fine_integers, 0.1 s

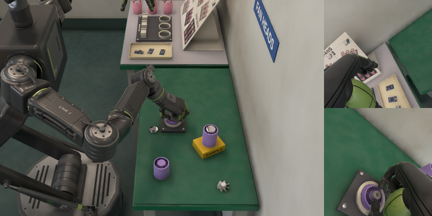R 514 -122 25, 0 -1 -100, 100 -6 1, 14, tips 18 27 107, 18 66 108, 6 44 69, -10 42 61, -22 40 55. L 382 269 272, 0 0 -100, -100 0 0, 96, tips 15 12 123, 21 -106 124, 4 -106 125, -13 -107 122, -28 -104 102. Camera 446 -1043 952, 2 73 -69, 100 -3 0
51425,-12234,2536,22745,21506,-63,1358,1782,2651,10677,1761,6603,10766,612,4416,6881,-1005,4188,6074,-2182,4028,5497,38215,26902,27227,22192,-22181,4,9600,1501,1197,12309,2111,-10565,12424,398,-10618,12530,-1256,-10691,12154,-2816,-10436,10223

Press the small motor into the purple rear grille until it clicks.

51421,-12235,2532,22742,21515,-72,1086,1724,2899,10630,1793,6566,10778,612,4316,7381,-1006,4202,6283,-2088,3907,5829,38234,26920,27221,22195,-22172,-3,9600,1500,1194,12310,2112,-10563,12425,398,-10616,12531,-1257,-10692,12153,-2817,-10435,10224
